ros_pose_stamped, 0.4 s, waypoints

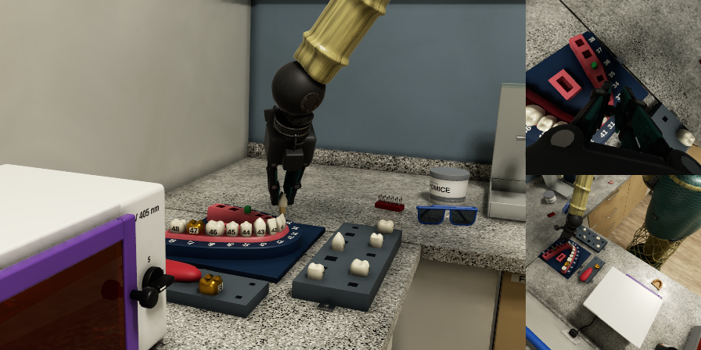R 814 -212 108, 40 -31 -86, -60 -80 1, 17. Base. Camera 117 578 380, 67 -71 -23, -72 -69 2
pose: {position: {x: 0.8139, y: -0.2117, z: 0.1079}, orientation: {x: 0.915, y: -0.306, z: 0.249, w: 0.088}}
gripper: {position: 0.0165}
base: {forward: 0.0000, left: 0.0000, turn_left: 0.000}

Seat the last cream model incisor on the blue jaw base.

pose: {position: {x: 0.8136, y: -0.2113, z: 0.1000}, orientation: {x: 0.916, y: -0.302, z: 0.249, w: 0.086}}
gripper: {position: 0.0000}
base: {forward: 0.0001, left: 0.0000, turn_left: 0.000}
